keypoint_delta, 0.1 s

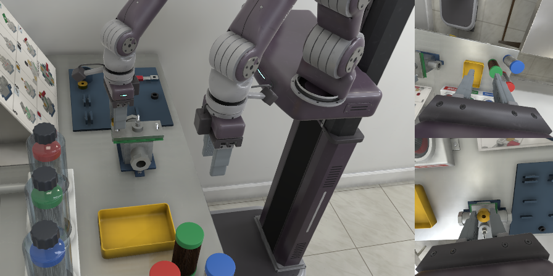R -117 723 875, 0 100 0, -38 0 93, 28. L 97 586 622, 1 100 0, 27 0 -96, 43. Base. Camera 1698, 9 65 76, 99 -14 0

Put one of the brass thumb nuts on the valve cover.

R501503500488500525509500474 L500500500 B500500500
